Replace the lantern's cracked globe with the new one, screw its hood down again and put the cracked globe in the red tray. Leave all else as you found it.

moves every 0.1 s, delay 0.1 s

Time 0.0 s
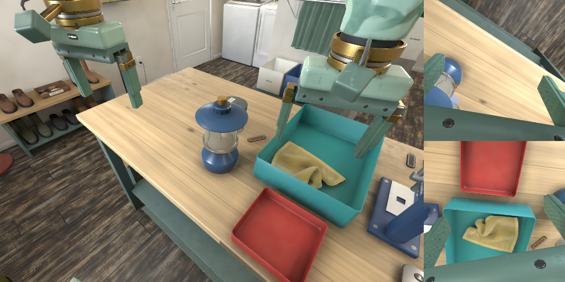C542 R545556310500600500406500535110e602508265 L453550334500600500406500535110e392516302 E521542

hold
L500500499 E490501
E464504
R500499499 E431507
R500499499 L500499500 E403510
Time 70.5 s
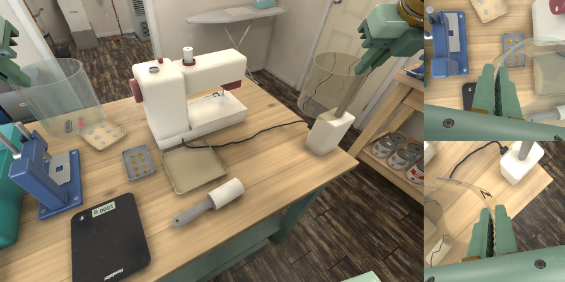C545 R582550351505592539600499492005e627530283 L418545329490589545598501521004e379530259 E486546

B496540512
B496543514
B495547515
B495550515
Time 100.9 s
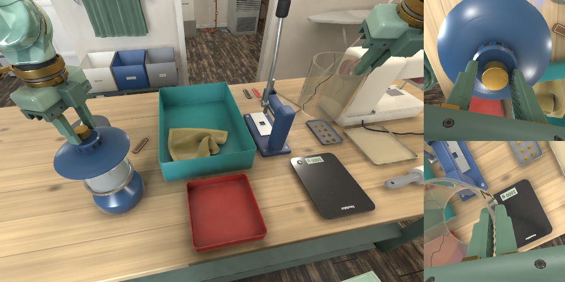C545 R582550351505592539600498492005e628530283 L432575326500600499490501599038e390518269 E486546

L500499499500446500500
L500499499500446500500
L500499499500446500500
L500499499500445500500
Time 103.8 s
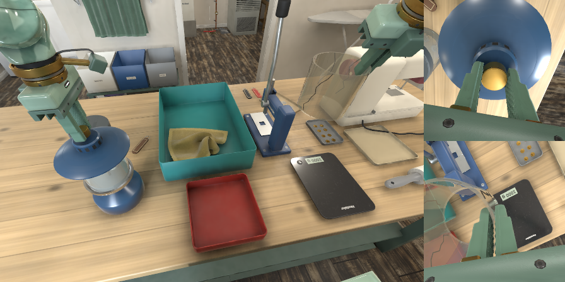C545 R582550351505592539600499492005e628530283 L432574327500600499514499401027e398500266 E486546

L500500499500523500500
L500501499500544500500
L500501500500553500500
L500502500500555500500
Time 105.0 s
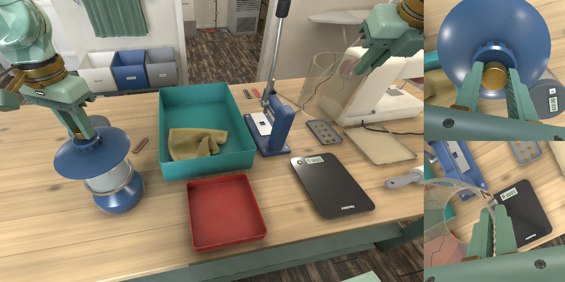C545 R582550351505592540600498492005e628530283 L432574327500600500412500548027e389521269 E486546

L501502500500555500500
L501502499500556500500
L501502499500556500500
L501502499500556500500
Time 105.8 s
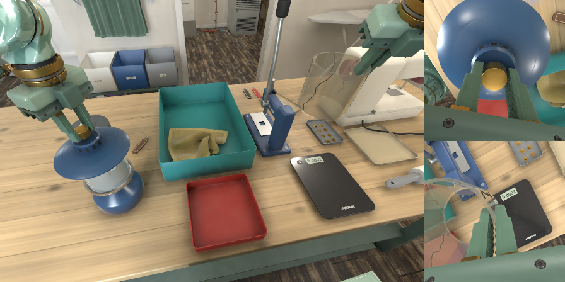C545 R582550351505592539600499492005e628530283 L432574327500600500565500576027e389535271 E486546

L501502499500556500500e504522504
L501502499500556500500
L501502498500555500500e502511502
L501502498500555500500e500502500
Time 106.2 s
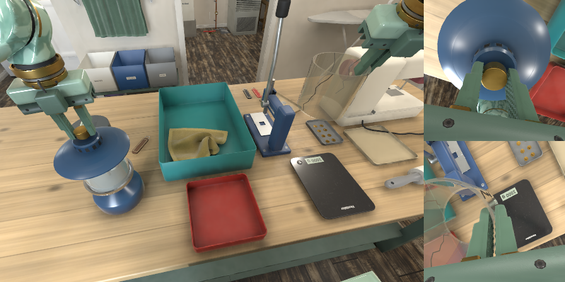C545 R582550350505592539600499492005e628529283 L432574327500600500600500504027e390541273 E486546

L501502498499556500500e500501500
L501502498499556500500e501502501
L501502498499556500500e500501500
L501502498500556500500
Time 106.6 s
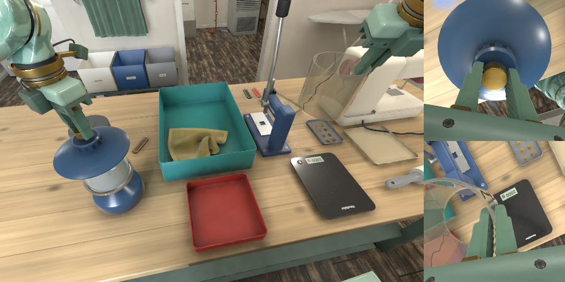C545 R582550350505592539600499492005e628530283 L432574327500600500576500436027e390541273 E486546

L501502498500555500500
L500502498499555500500
L500502498499556500500
L500502499500552500500
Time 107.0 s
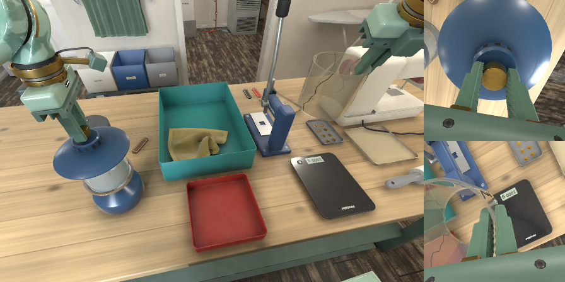C545 R582550350505592539600499492005e627530283 L432574327500600500504500400027e392547274 E486546

L501502499500532500500
L501502499500512500500
hold
hold
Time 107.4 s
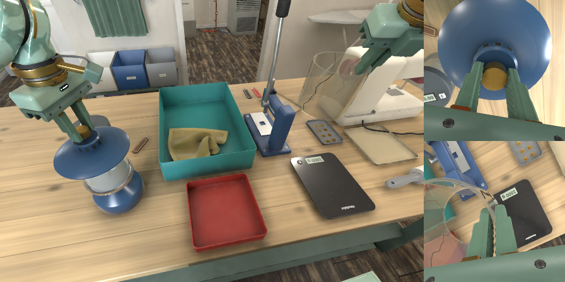C545 R582550351505592539600499492005e628530283 L432574327500600500475500403027e393549275 E486546

L500502499500499500511
hold
hold
L501500499
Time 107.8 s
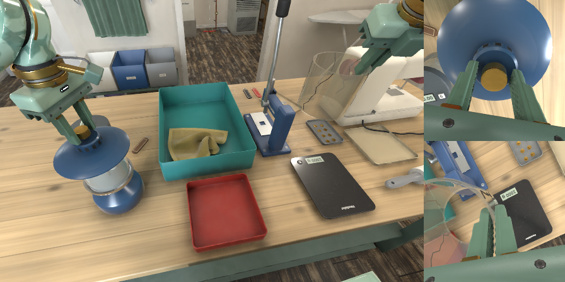C545 R582550350505592539600498492005e628530283 L432575327499600500475500403038e393550274 E486546

L501499499500497500500
L500499499500478500500
L500499499500456500500
L500500499500447500500e495488497
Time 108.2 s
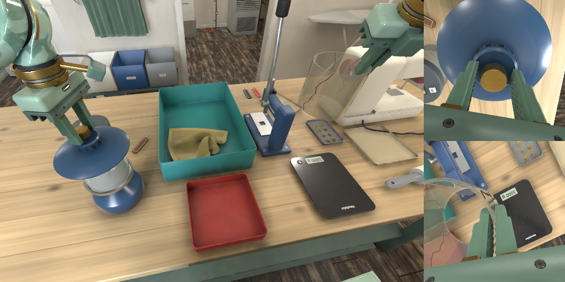C545 R582550350505592539600499492005e628530283 L432575327499600499509500400038e392547274 E486546

L500499499500446500500
L500499500500446500500
L500499500500446500500
L499499499501446500500
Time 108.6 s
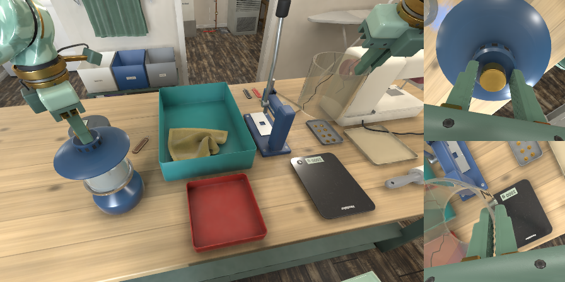C545 R582550351505592539600498492005e628530283 L432575327499600499579500438038e390540273 E486546

L499499499501446500500
L500499499500446500500
L500499500500446500500
L500499500500446500500
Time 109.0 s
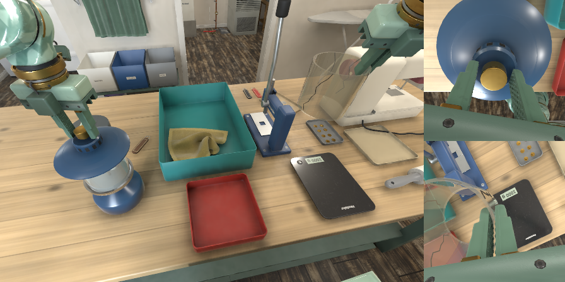C545 R582550351505592539600498492005e628530283 L432575327500600499597501526038e388532271 E486546

L500499499500446500500
L500499499500446500500
L500499499500446500500
L500499499500446500500
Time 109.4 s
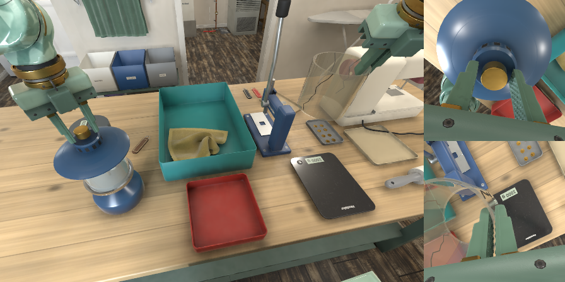C545 R582550351505592539600498492005e628530283 L432575327500600499547501588038e389524270 E486546

L500499499500446500500
L500499499500446500500
L500499500500446500500
L500499500500445500500
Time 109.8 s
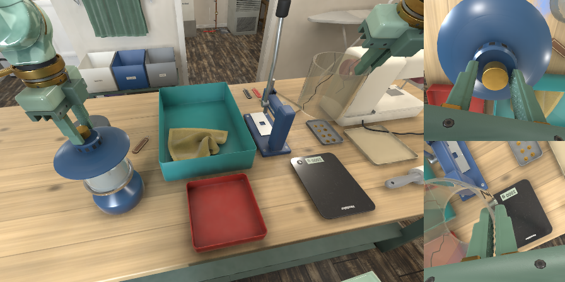C545 R582550351505592539600498492005e628530283 L432575327500600499467501594038e390517269 E486546

L500499499500445500500
L500499499500446500500
L500499499500446500500
L500499499500446500500
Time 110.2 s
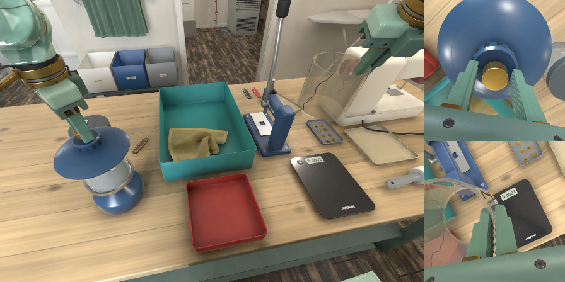C545 R582550351505592539600498492005e628530283 L432575327500600499413500549038e392510267 E486546

L500499500500446500500
L500499500500446500500e506489499
L500499499500446500500e503494499
L500500499500446500500e501497499
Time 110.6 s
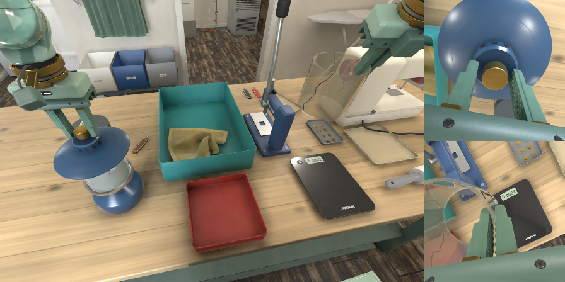C545 R582550351505592539600499492005e628530283 L432574327500600499408500460038e394505267 E486546

L500500499500446500500e500500500
L500499499500446500500e500500500
L500499499500446500500e501497499
L500499500501445500500e501497499
